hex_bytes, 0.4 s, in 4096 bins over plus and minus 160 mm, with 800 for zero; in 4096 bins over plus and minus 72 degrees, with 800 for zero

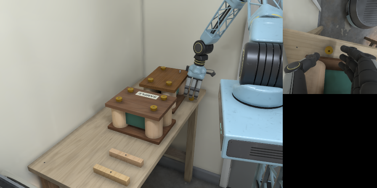R 284 694 1332, -15 99 2, -33 -3 -94, 62, tips 0 -44 176, 30 41 178, 0 42 178, -30 41 178. Base. Camera 754, -1 47 88, 100 3 0

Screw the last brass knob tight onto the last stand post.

82F7CF93080080080096E800800800800800800800800800800800800800800800
